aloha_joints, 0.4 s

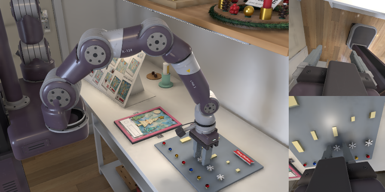R joints 24 44 25 82 1 29 -24, 457 -362 809, 0 1 -100, 0 -100 -1, 36. L joints 79 7 32 122 0 19 -80, 110 447 902, 0 -1 -100, 0 -100 1, 94. Torso joints 691. Base. Camera -91 -960 1495, 42 77 -48, 87 -49 -3
[1.386, 0.125, 0.566, 2.134, 0.007, 0.325, -1.392, 1.00, 0.416, 0.765, 0.441, 1.427, 0.014, 0.509, -0.426, 0.38, 0.691, 0.000, 0.000, 0.000]

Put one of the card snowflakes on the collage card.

[1.386, 0.124, 0.566, 2.134, 0.007, 0.325, -1.392, 1.00, 0.416, 0.767, 0.441, 1.426, 0.013, 0.509, -0.425, 0.00, 0.691, 0.000, 0.000, 0.000]
